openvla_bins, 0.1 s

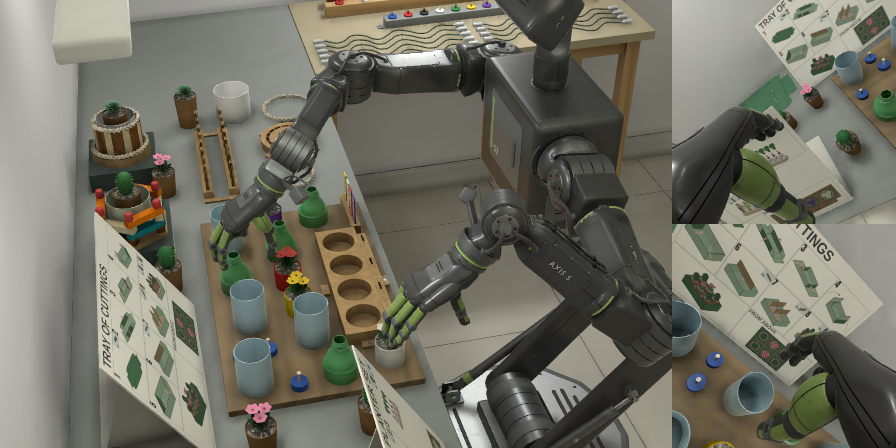R -163 58 1824, 4 80 59, -95 22 -23, 79, tips 15 0 125, 24 94 125, 6 94 125, -10 40 66, -21 39 60. L 139 154 1510, 4 81 59, 98 -15 14, 96, tips 15 12 123, 21 -106 124, 4 -106 125, -13 -107 122, -28 -104 102. Base. Camera 1301, -4 -81 -59

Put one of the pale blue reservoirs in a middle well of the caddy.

126 136 132 128 128 128 211 128 128 128 128 128 128 128 128 128 128 128 128 128 128 128 128 128 128 128 128 128 255 128 128 128 128 128 128 128 128 128 128 128 128 128 128 128 128 128 128
